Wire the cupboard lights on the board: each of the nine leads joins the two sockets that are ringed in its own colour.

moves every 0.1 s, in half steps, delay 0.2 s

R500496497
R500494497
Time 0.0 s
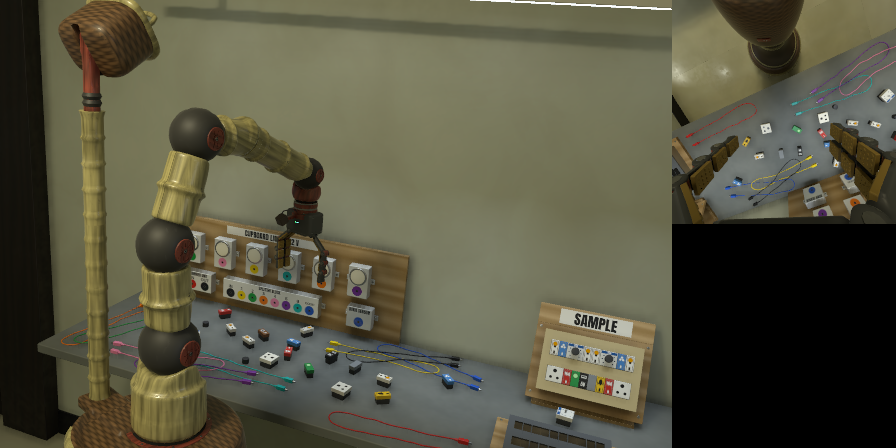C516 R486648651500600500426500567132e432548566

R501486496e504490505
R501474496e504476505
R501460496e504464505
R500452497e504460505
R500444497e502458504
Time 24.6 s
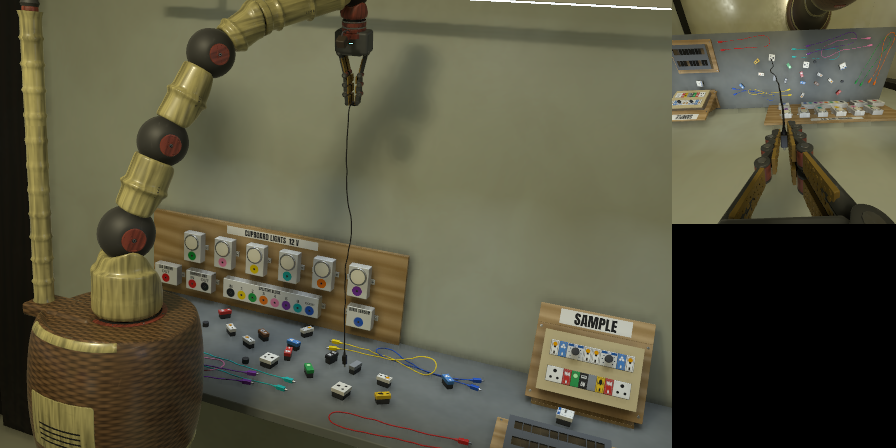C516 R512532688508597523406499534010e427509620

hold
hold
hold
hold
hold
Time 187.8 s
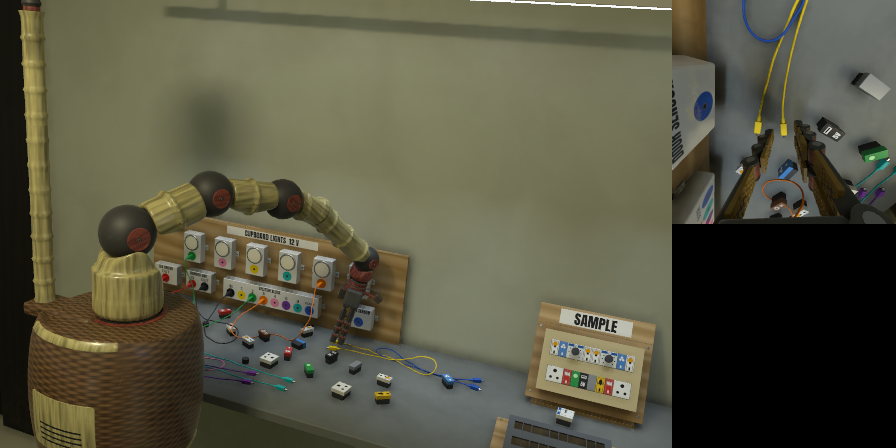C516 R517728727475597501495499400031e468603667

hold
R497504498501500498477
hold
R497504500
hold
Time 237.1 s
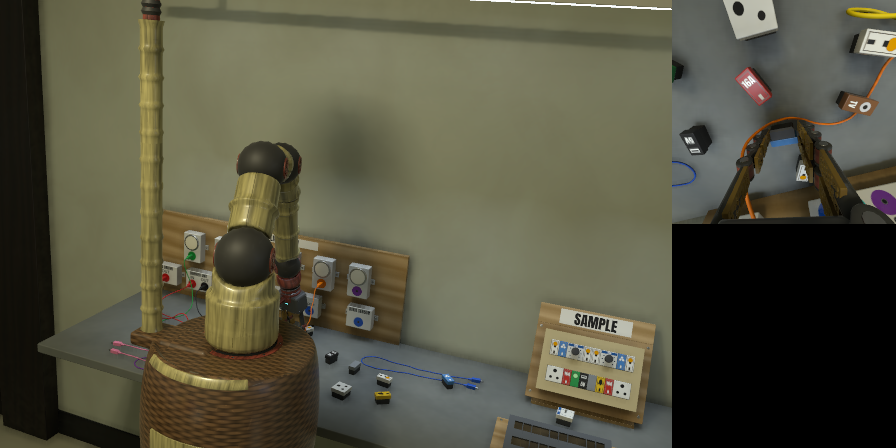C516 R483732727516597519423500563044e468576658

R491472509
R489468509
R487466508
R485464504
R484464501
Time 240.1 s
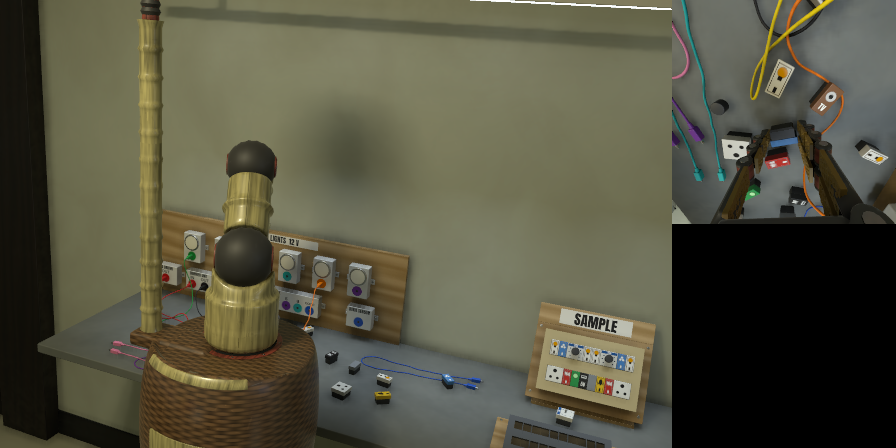C516 R463731716523597492532500595044e452578658

hold
hold
R500496497
hold
hold
hold
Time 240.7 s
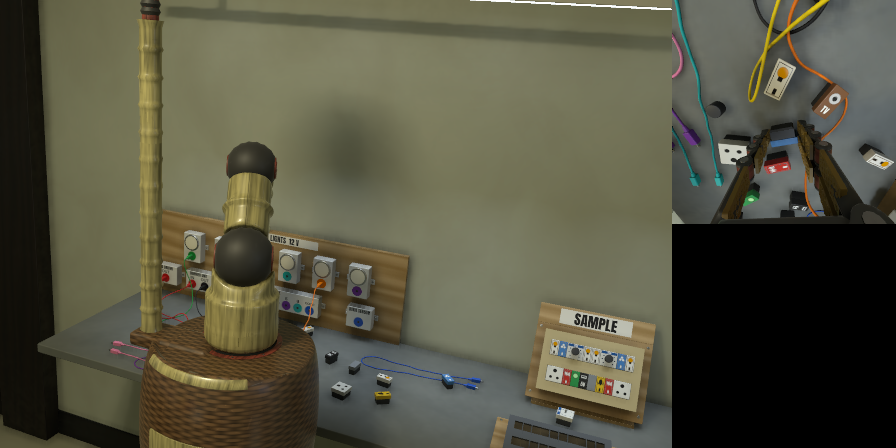C516 R463733715523597492532500595044e452581659

R500496497
hold
hold
R501496498
hold
R501496498500500500513
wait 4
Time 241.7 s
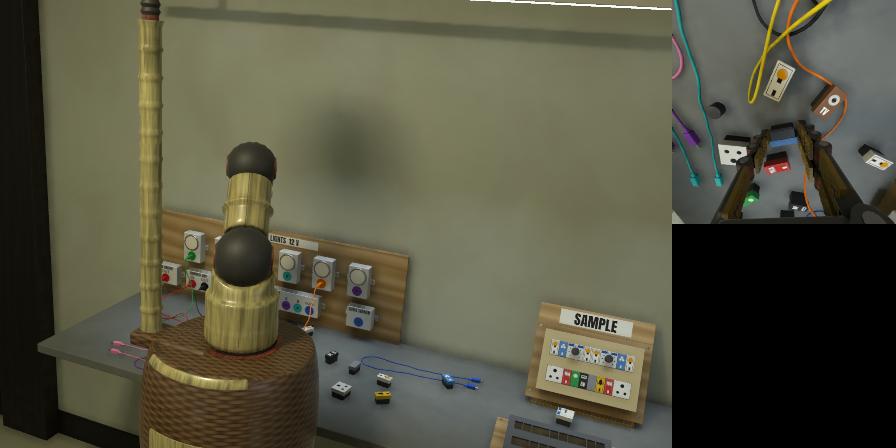C516 R463733716523597492532500595044e452581659

hold
hold
hold
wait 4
R502496497503498507500
R504496495504494515500
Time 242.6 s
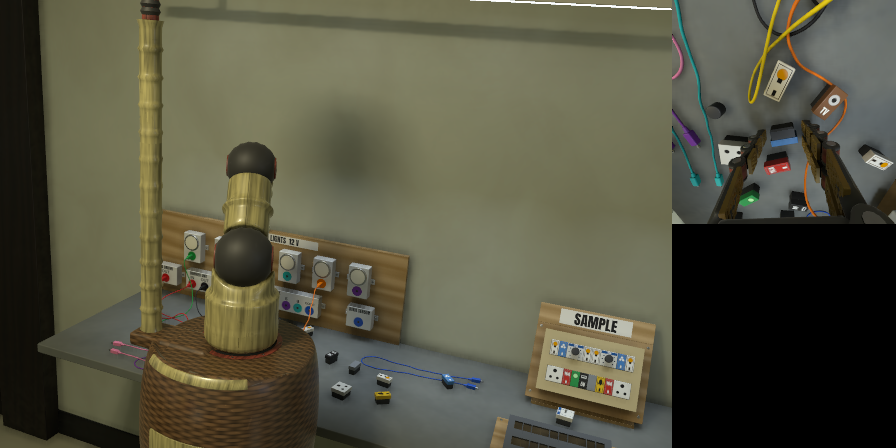C516 R463733716523597492532500595057e452581659

R506494495506490522500
R506492495507490527500
R506492495508488530500
R506492495508488533500
R506494495508490533500
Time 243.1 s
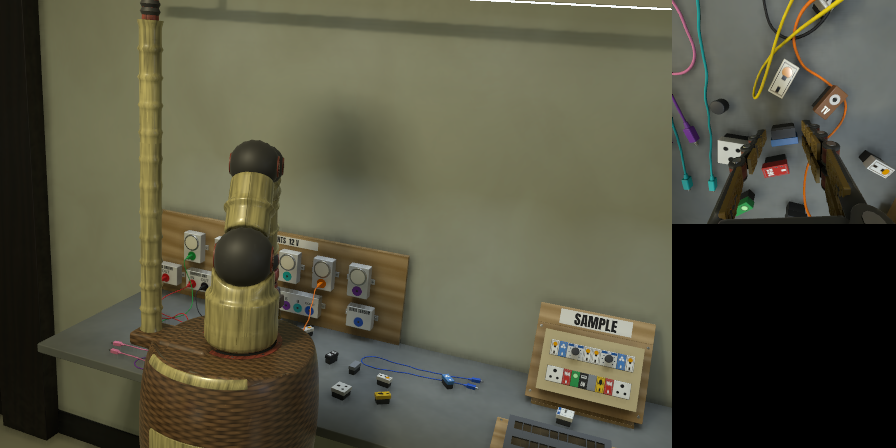C516 R464733715509600497527501596057e458577657

R508494496509492536500
R508496496508494540500
R506498495510498541500
R505498496508500540500
R505498496506500539500
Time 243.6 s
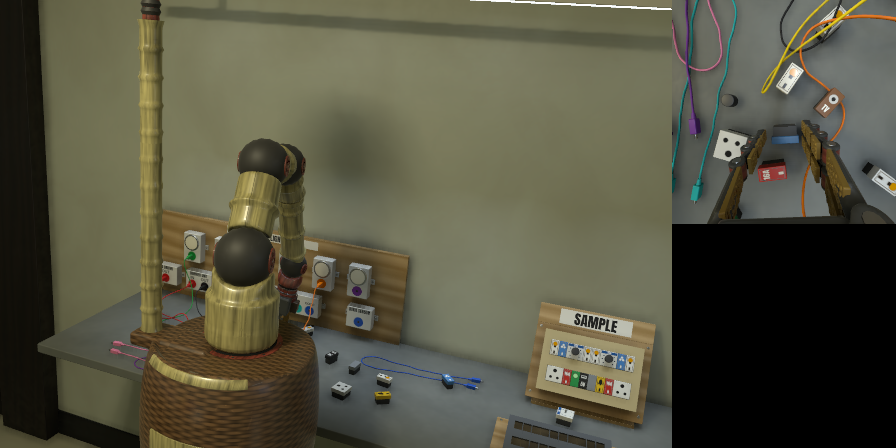C516 R465732715478598503518501598057e472576655

R505500496507500537500
R505500496508500533500
R504498495506500529500
R504496498504500522500
R502498497502502514500
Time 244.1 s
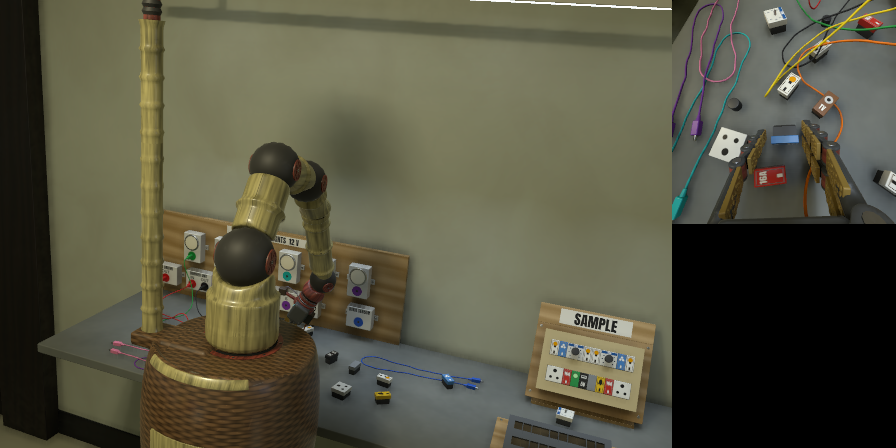C516 R467733714448585509517500598057e486586652

R501496498
R501496496500500500500
hold
R500496497
hold
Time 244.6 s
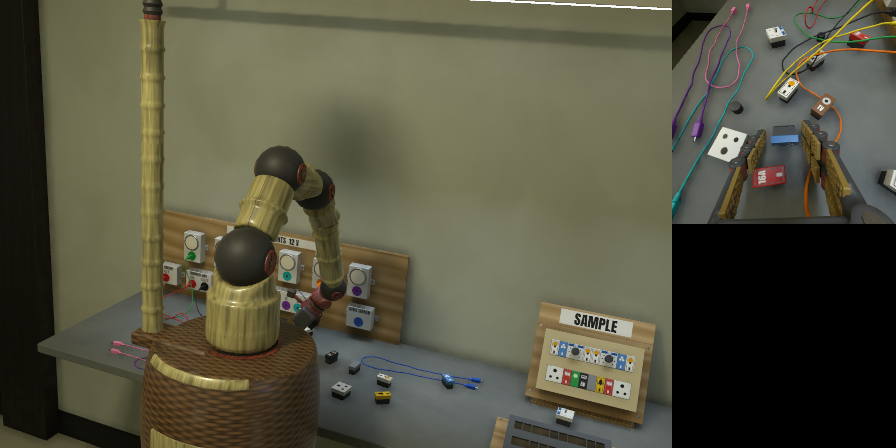C516 R467732714439579511518500598057e490590652

hold
R502496497500500500482
hold
hold
hold
hold
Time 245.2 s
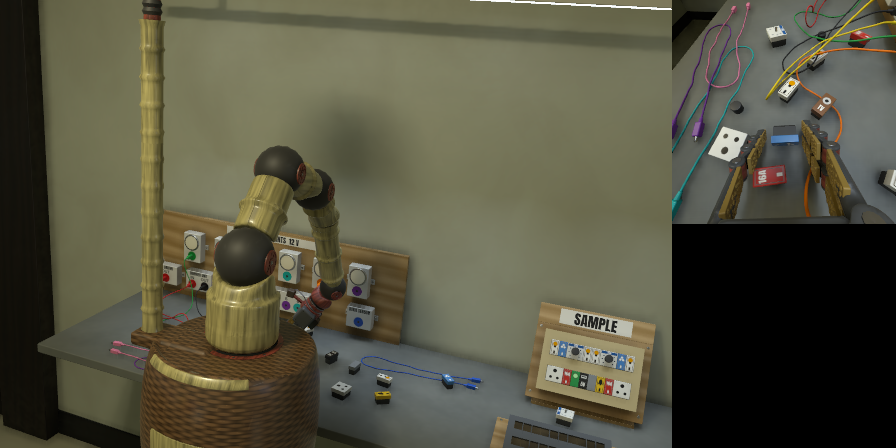C516 R467732714440579511518500598056e490590652

hold
hold
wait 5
R500488497
R500480497
R501472498
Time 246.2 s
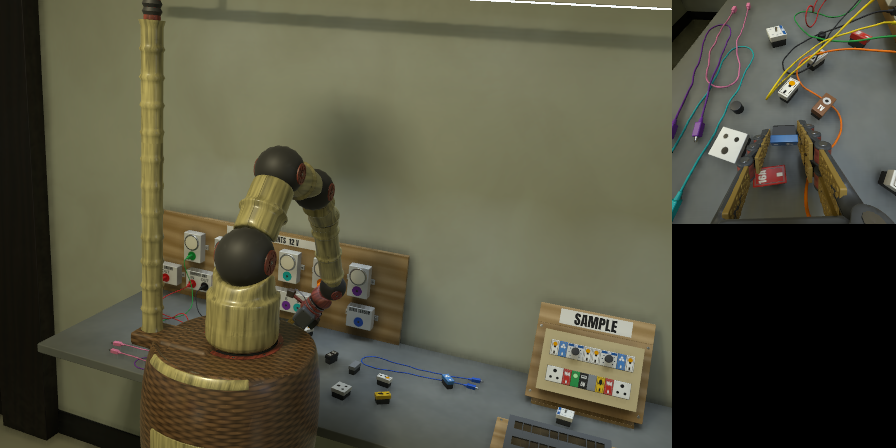C516 R467732714440579511518500598043e490590652

R501470498
R503468500502500501500
R501470498
R503472500502494494500
R503474502502488487500
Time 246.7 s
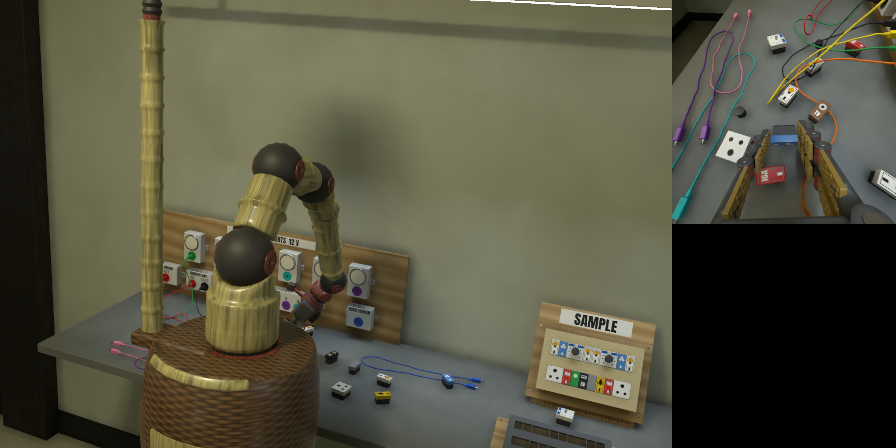C516 R467726715440579511518500598043e489585651

R501480506502482480500
R500484507502478474500
R503486510502476470500
R506486509503474468500
R506486509503474468500
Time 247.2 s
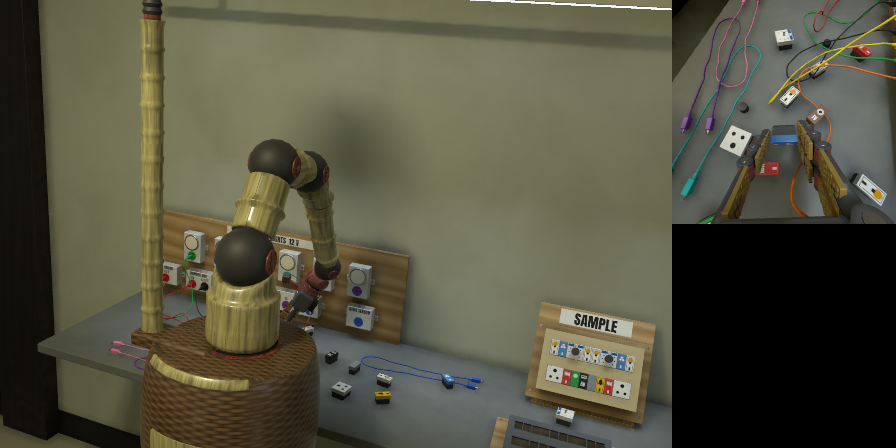C516 R468722716450586506506497600043e484578651

R506488509505472466500
R505488511503472465500
R505488511503472465500
R505488511503472465500
R506490512506470465500
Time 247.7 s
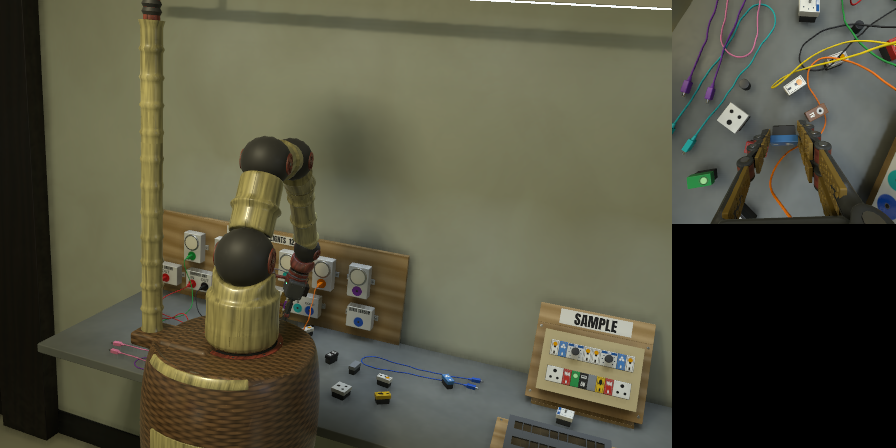C516 R469719719477597500480495598043e474571652

R509494511512470467500
R510498510518470468500
R511500508522472469500
R511500508524472470500
R510504507523470472500
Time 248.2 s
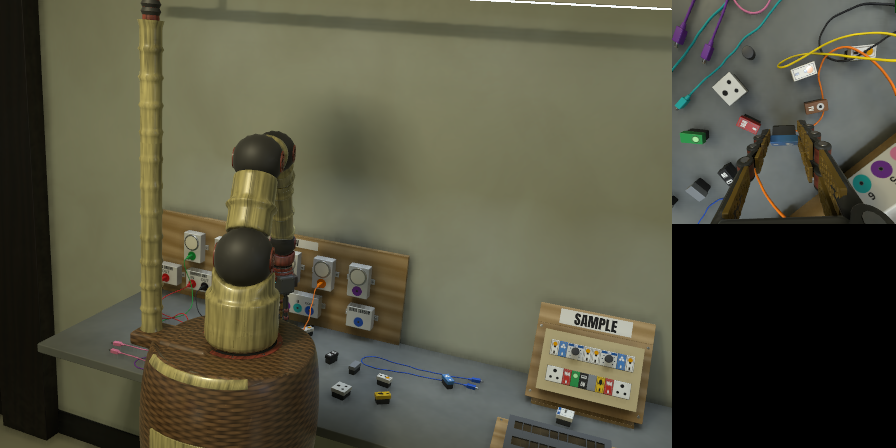C516 R471718723506600506455497589043e463567652

R510504510522470474500
R511504508522472474500
R511502508523472472500
R511504505523474472500
R512506504520476475500
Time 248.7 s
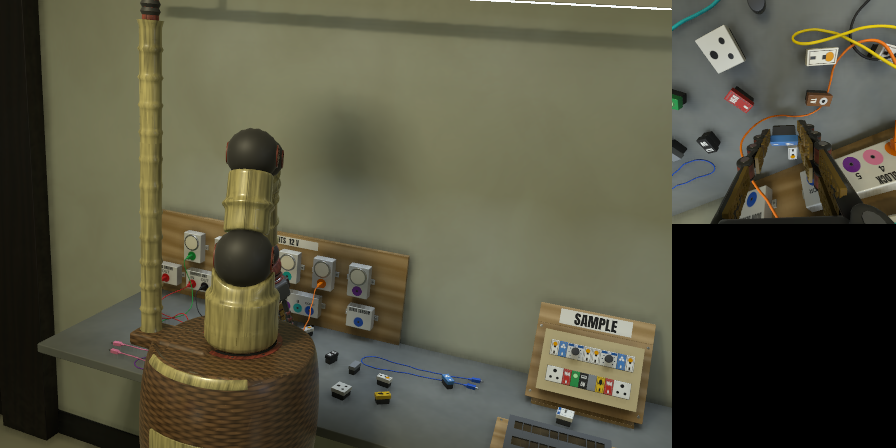C516 R473719727526592530432495573043e457571642

R512512501517480480500e495550466
R514516498512486487500
R515522493506492492500e503530500
R517522490e505520511
R514522488e504514515
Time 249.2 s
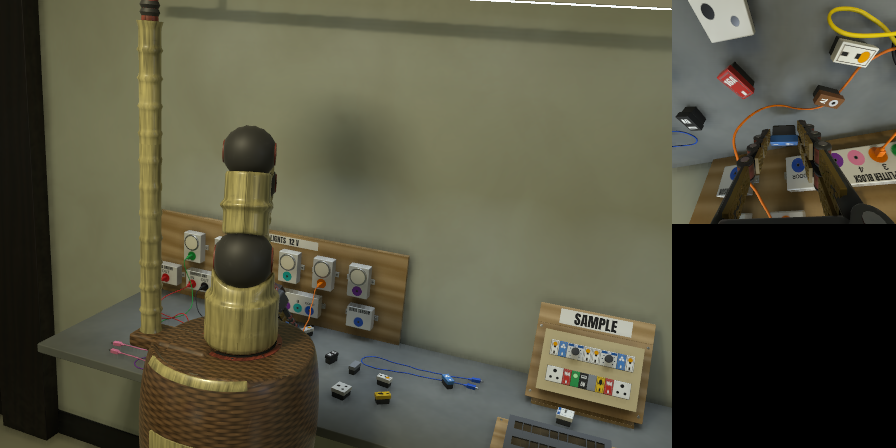C516 R475722728535580549419499558043e455584630

R512520487e505516514
R511516488
R510514490
R507512493e504512515
R505508496e502506518
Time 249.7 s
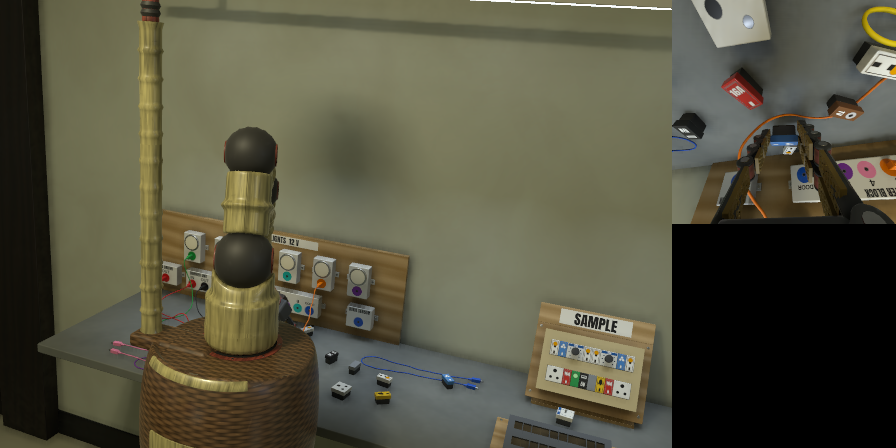C516 R479728727535579551418500557043e457588631

R502502497e502506514
Re501506508
hold
hold
hold
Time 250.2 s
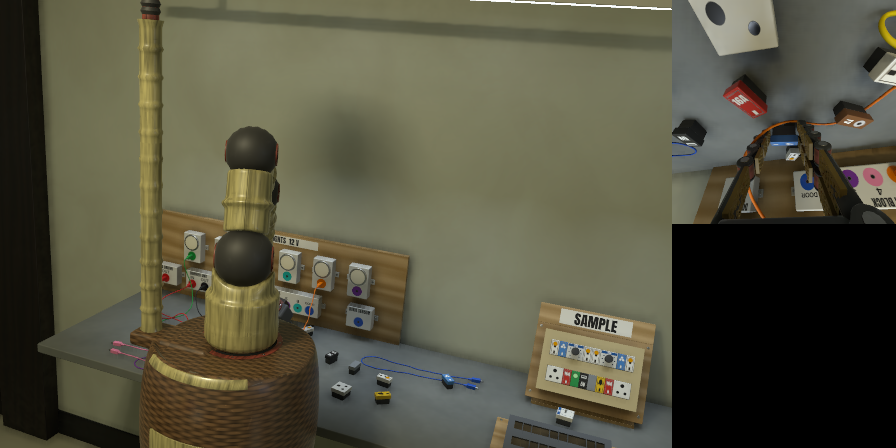C516 R480731726535579551418500557043e457590632

hold
R501496498502500501513
hold
hold
hold
hold
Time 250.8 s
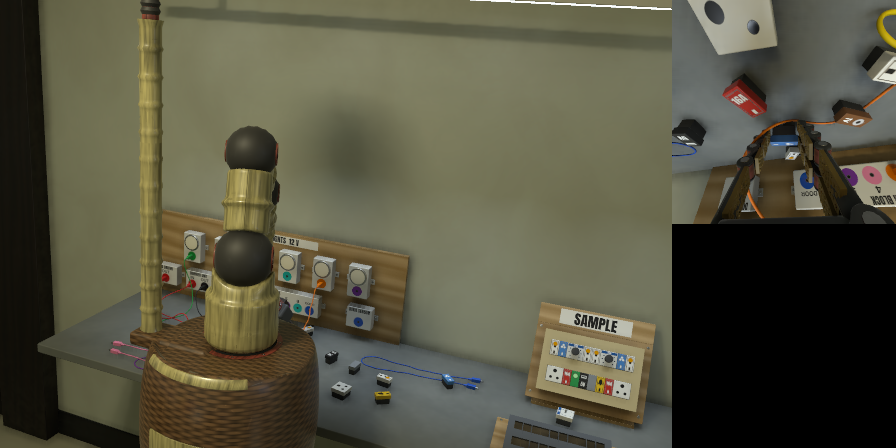C516 R480731726535579551418499557043e457590631

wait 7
R502496497
hold
hold
hold
R497488490
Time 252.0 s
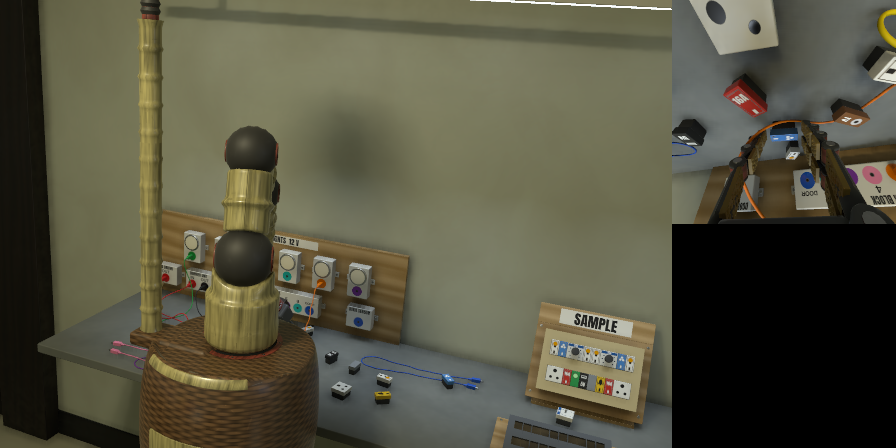C516 R480731726535579551418499557056e457590631

R492476484498500499500
R487462481
R486454482
R486448485
R487442491
R485436497
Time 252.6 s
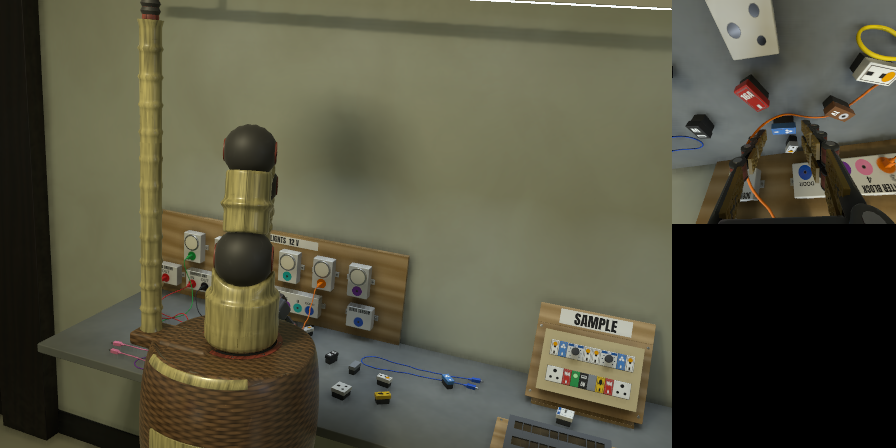C516 R477725723535579551418500557056e456583628

R486434499
R487436501
R489442502
R492450501
R493460500
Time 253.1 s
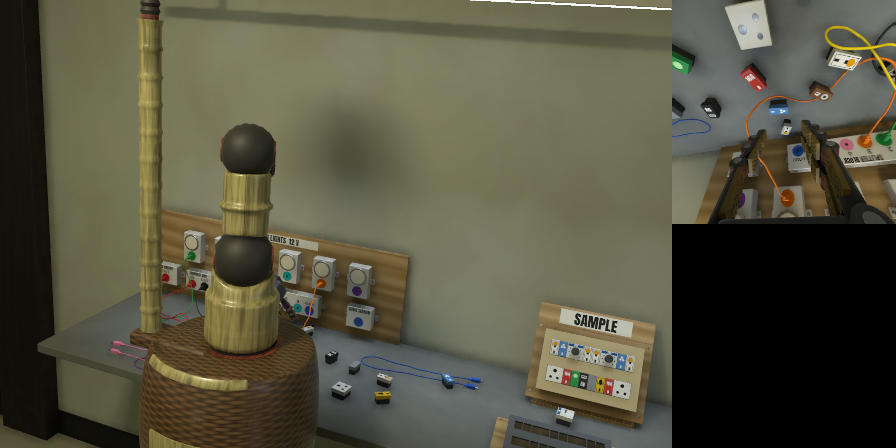C516 R473709722535579551418500557056e454570625

R497476498
R500488497500502500500
hold
hold
hold
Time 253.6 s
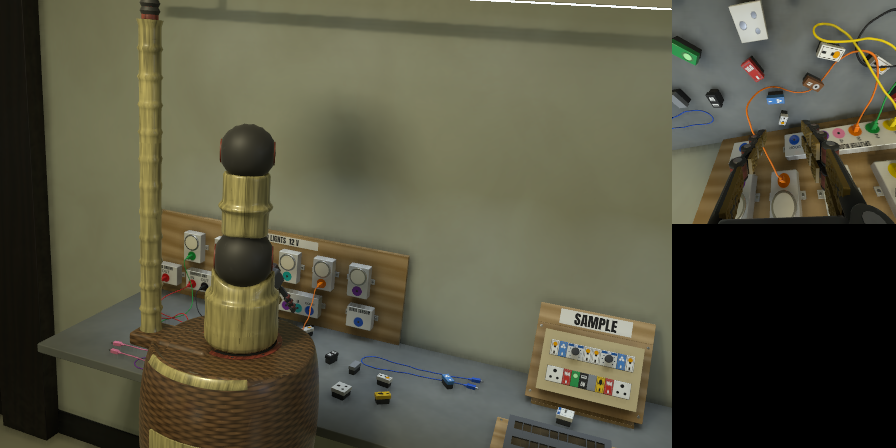C516 R471701722535579550418500557056e453564624

R531500491499506502477
R564502482496514502500
R595504477494528505500
R609504475491542509500
R615506474489556512500
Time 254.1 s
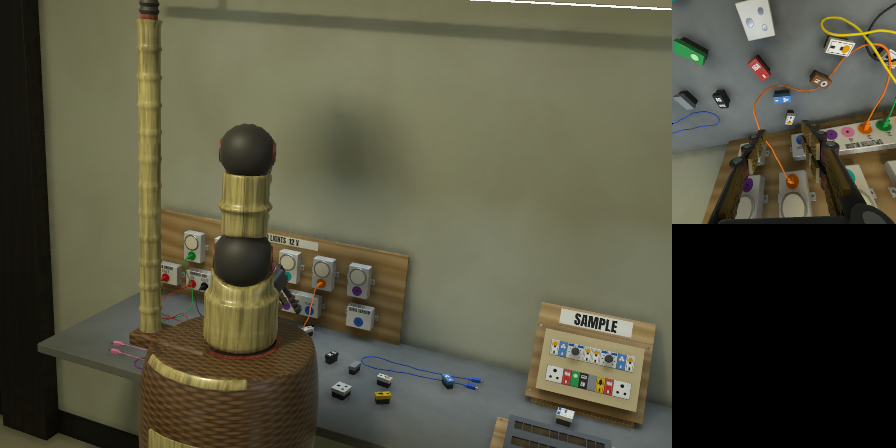C516 R477702721537580547421501561056e456563624

R616506475491564513500
R618506477491568516500
R620506478493570517500
R624506479494568518500
R625508477496566519500
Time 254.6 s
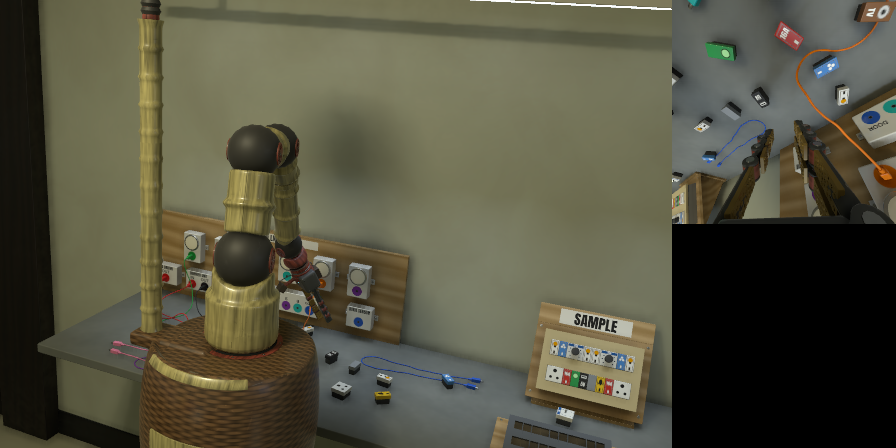C516 R507704716544588520460500591033e469561637

R625508474499560519500
R624508476502552518500
R624504471504538515500
R625500470503524512500
R625498467503510507500
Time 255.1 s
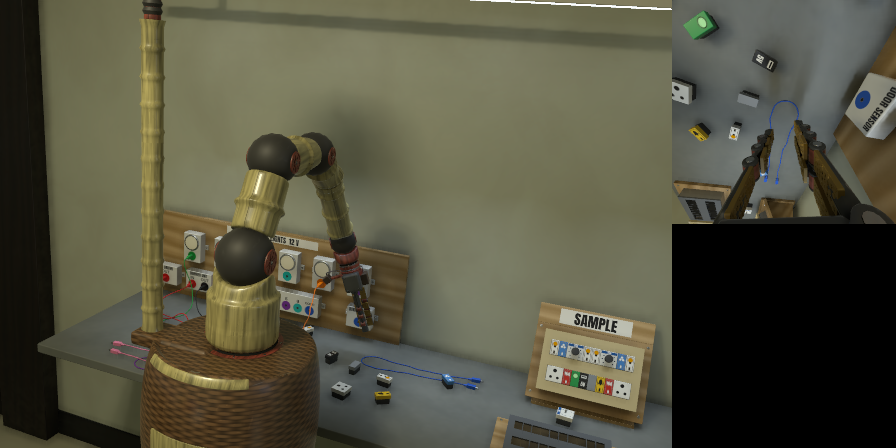C516 R540708710531595495515501599033e491566645

R625498467502502504500
R623500466
R622498467
R621500466
R621500469
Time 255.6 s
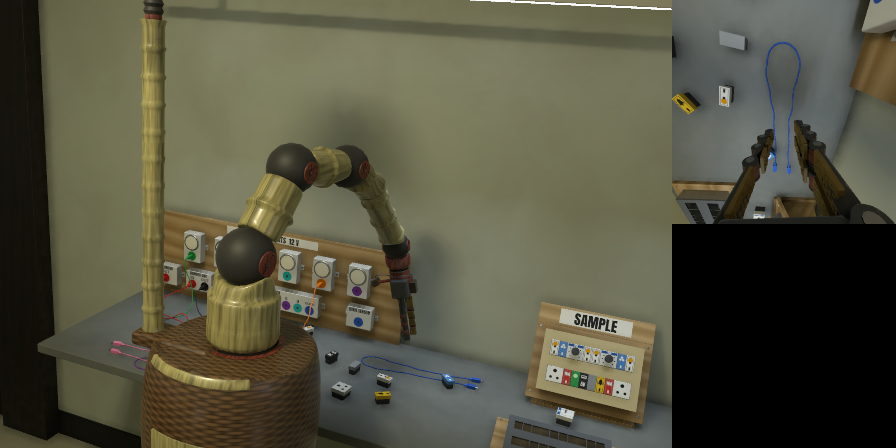C516 R573708703522597493526501597033e512572641

R619506468
R617510468
R603518470
R586524476
R559532483
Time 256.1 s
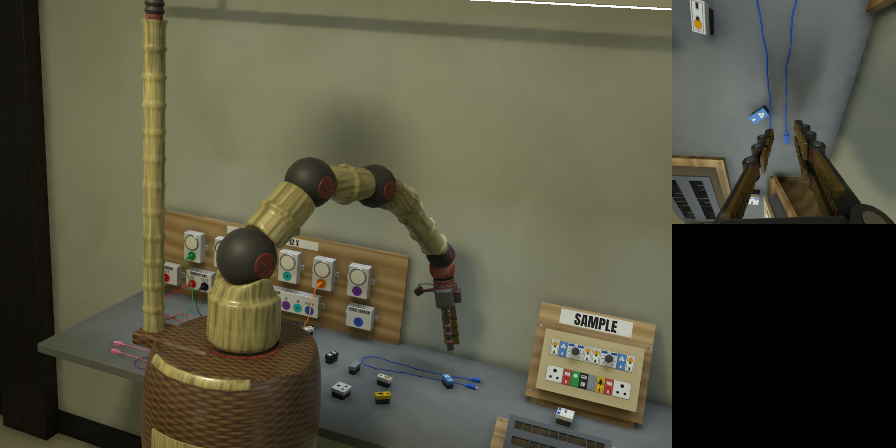C516 R606710694522597493526501597033e529583637

R534534490
R512522497
hold
hold
hold
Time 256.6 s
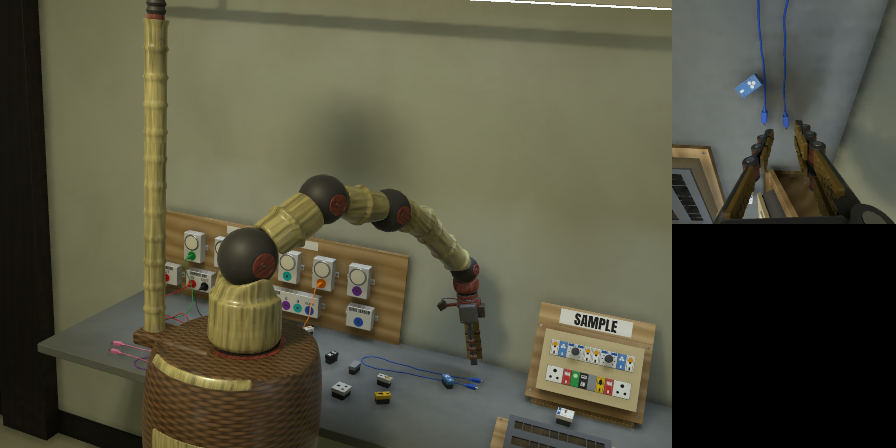C516 R621719691522597493526501597033e538596635

R497496498
hold
hold
hold
hold
hold
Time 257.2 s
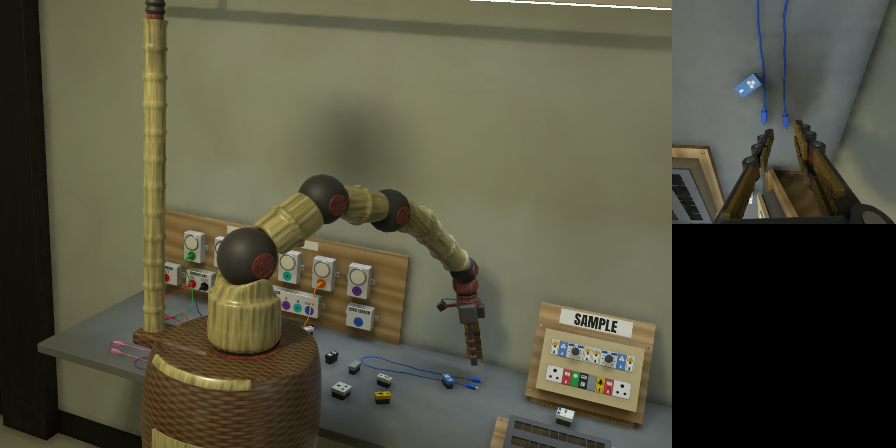C516 R621719691523597494525500597033e537596635

R494494498
R493494500
hold
hold
hold
R497520500500500500489
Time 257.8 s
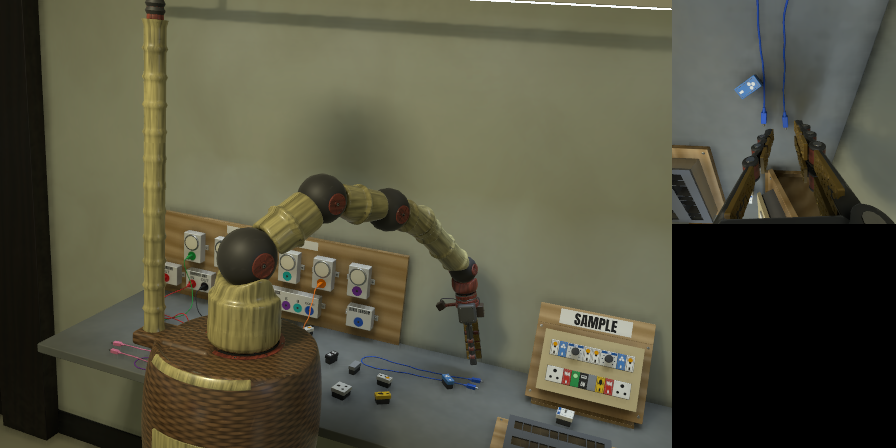C516 R620718691523597494525500597033e537595635

R496544502500498500500
R496564499500496500500
R499560502
R497548498501498498500
R495532496
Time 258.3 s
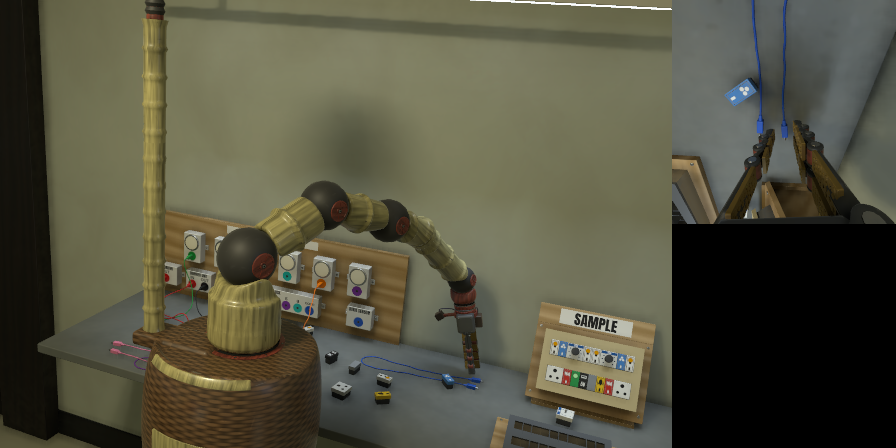C516 R621729692523597494524501597026e538603636

R497512498
hold
hold
R497502498500500500478
hold
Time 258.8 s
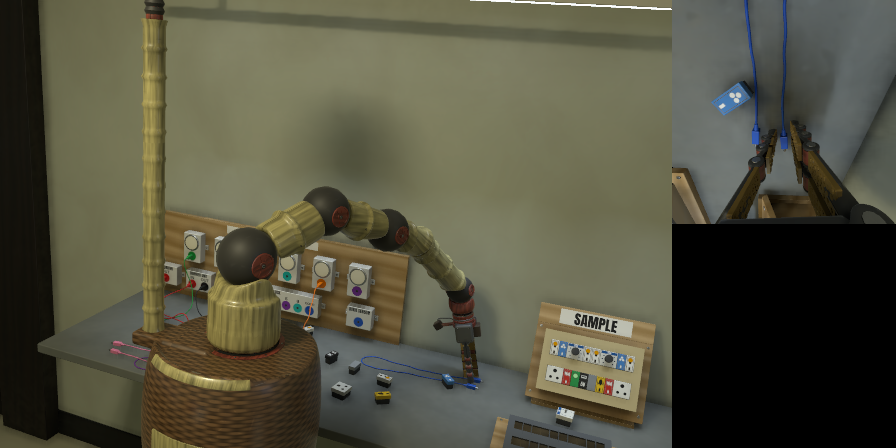C516 R621735692524597495523500597022e538609637

hold
hold
hold
hold
hold
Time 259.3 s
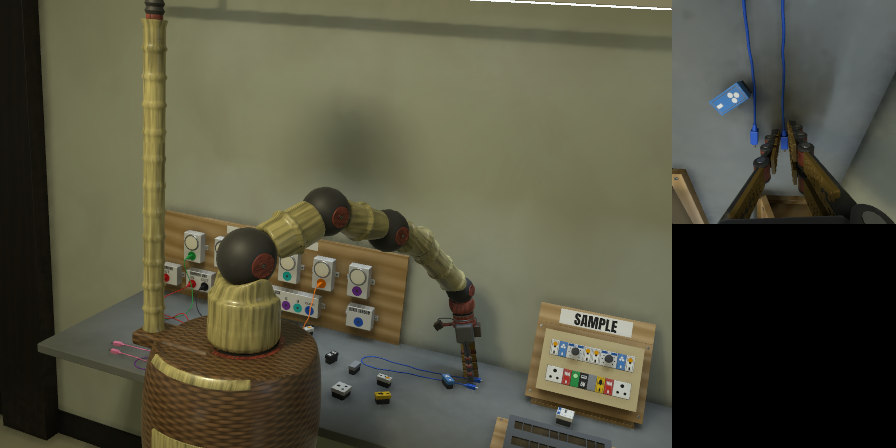C516 R621735692523597495523499597011e538609637

hold
hold
hold
hold
hold
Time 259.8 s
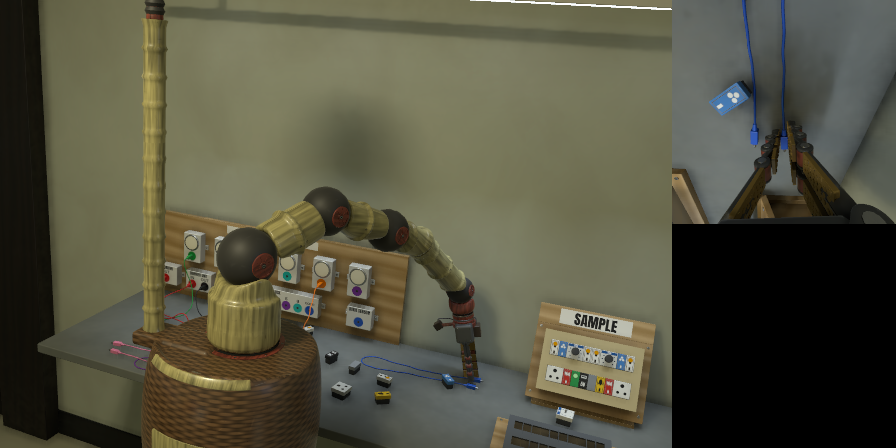C516 R621735692524597495523499597010e538609637

R492470497
R487438501500498500500
R473402507501488498500
R451390509500476500500
R431386514499462502500
R415394515499450502500
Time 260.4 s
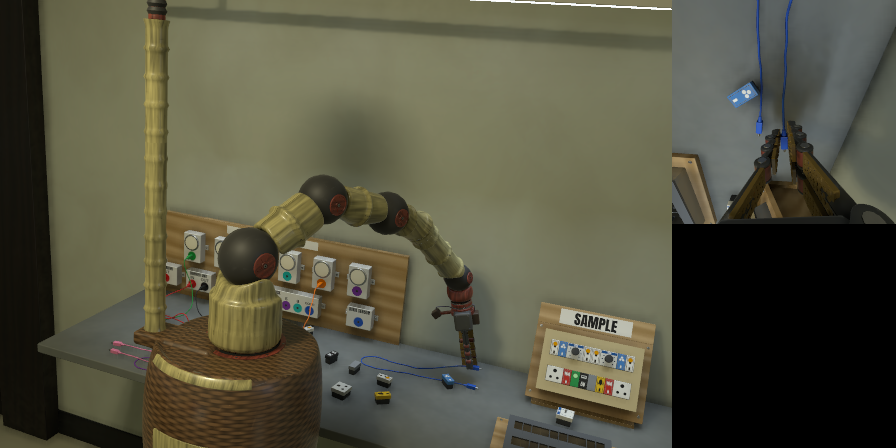C516 R617722693525597497518499598010e536598636

R402410516499442502500
R393426514499434502500
R384456507498430503500
R377486500498428503500
R378524491499428502500
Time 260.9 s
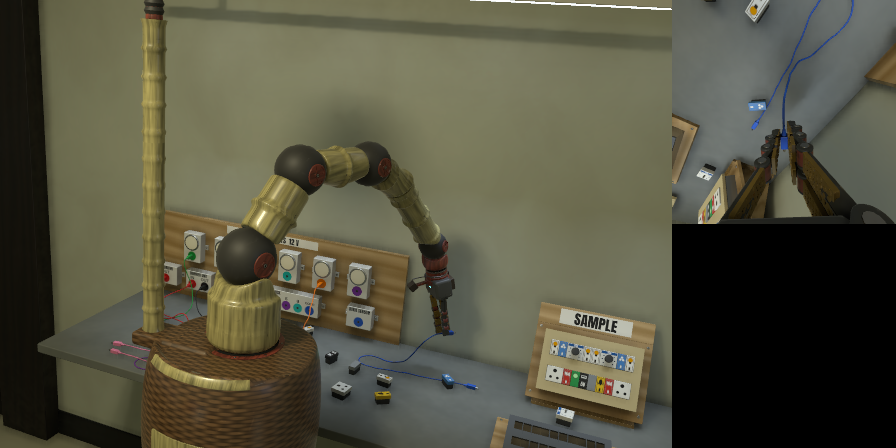C516 R594699697524597509468499595010e523567632

R383546487499428502500
R383554487499432502500
R384544500500438500500
R384522520500448500500
R386502541499458502500
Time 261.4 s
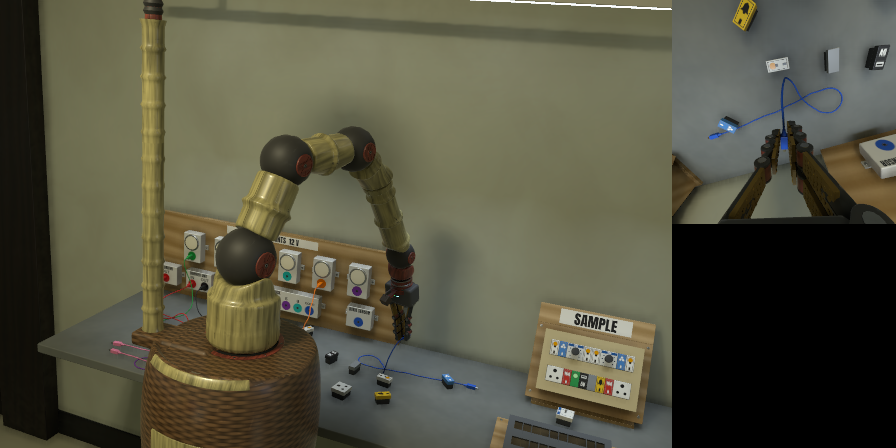C516 R563707695514597520419500558010e512558630

R392496565500474503500
R397506581
R411516593
R424524598
R451526595
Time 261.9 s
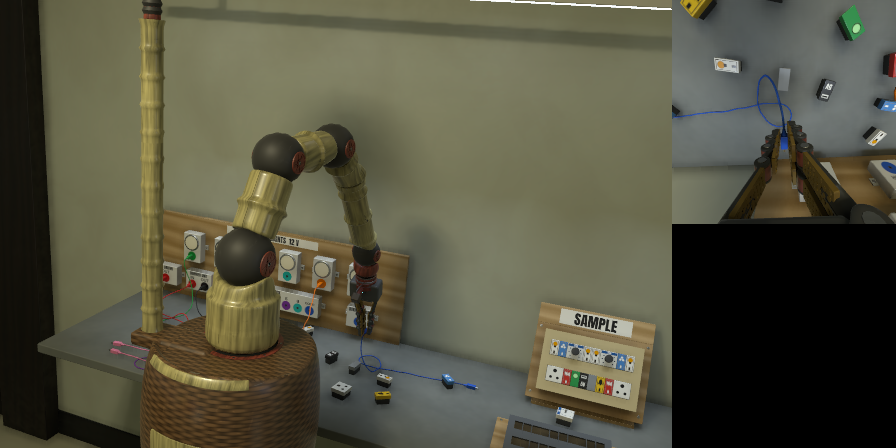C516 R535710710509597522407500536010e500559637

R476526584
R496520566
R508514547
R510506524
hold
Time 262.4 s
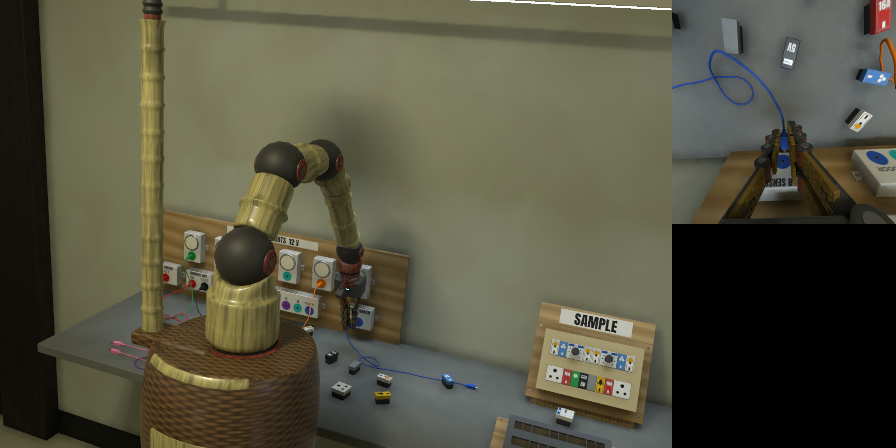C516 R526718732508597522407500536010e494570651

R501496498
hold
hold
hold
hold
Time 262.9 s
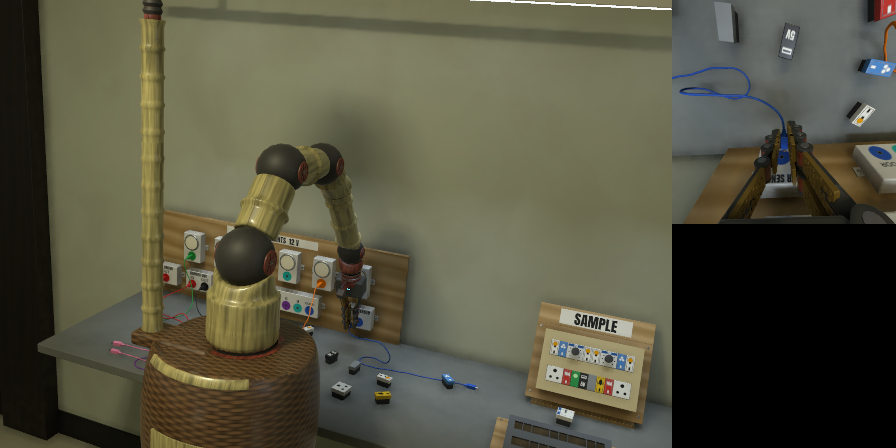C516 R527718734508597523407500536010e494573652

hold
R501496496
hold
hold
hold
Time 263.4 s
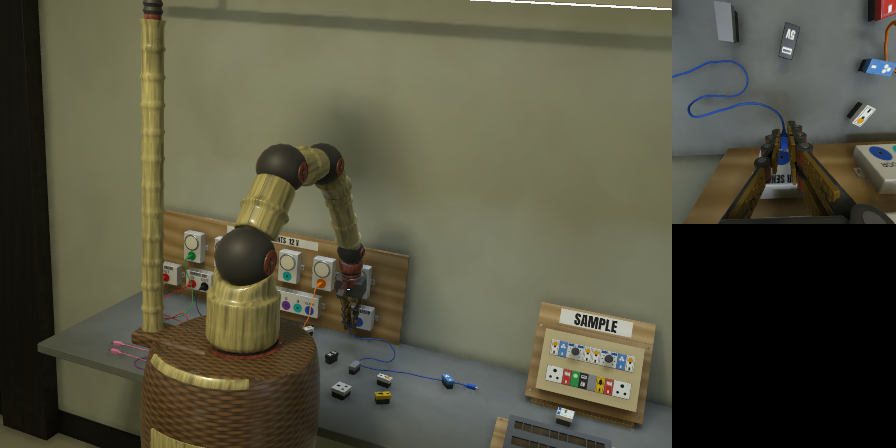C516 R527718734508597523407500536010e494573652

hold
hold
R504498498
hold
hold
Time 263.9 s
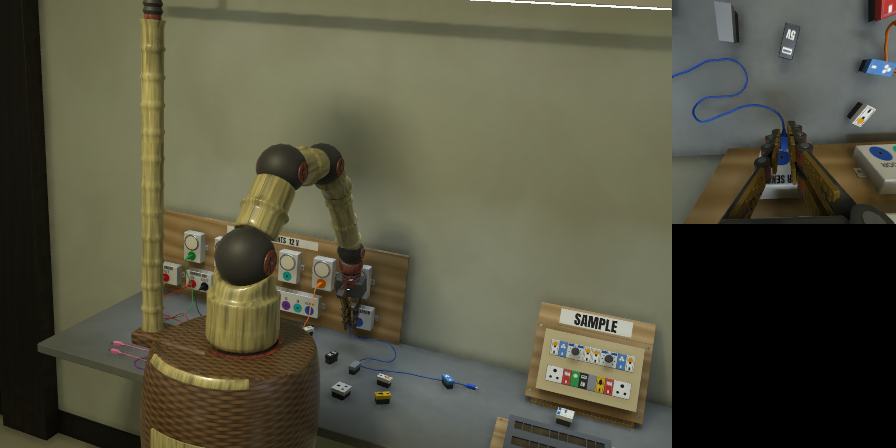C516 R527718734508597523407500536010e494573652

hold
hold
R509498504500498500500
R518500513
R517500514500498500500
R509498511
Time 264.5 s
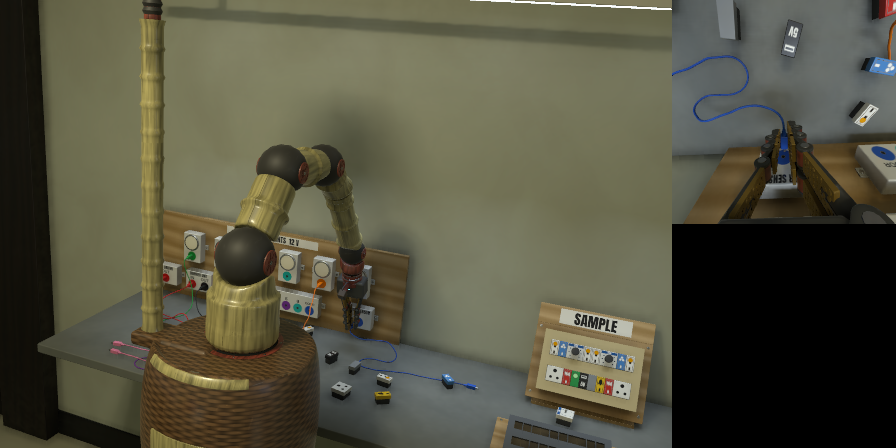C516 R529719735508597523406500535010e495574653

R506496509
R504494508
R507494510
R508494513
R508492516
